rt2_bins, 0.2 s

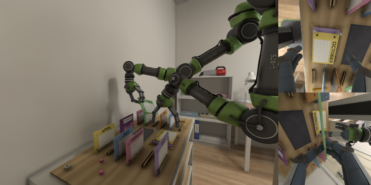R 601 65 218, -67 21 -71, -73 -2 69, 0, tips 0 -8 145, 12 7 147, -12 7 146. L 446 79 113, 0 0 -100, 100 0 0, 118, tips 0 68 146, 12 -67 147, -12 -67 147. Base. Camera 242 731 357, 48 -87 -11, -88 -48 -3

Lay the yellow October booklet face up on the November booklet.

0 128 128 128 128 128 128 255 128 128 128 128 128 128 128 128 128 128 126 113 128 128 126 17 128 128 128 128 128 128 128 128 128 128 128 128
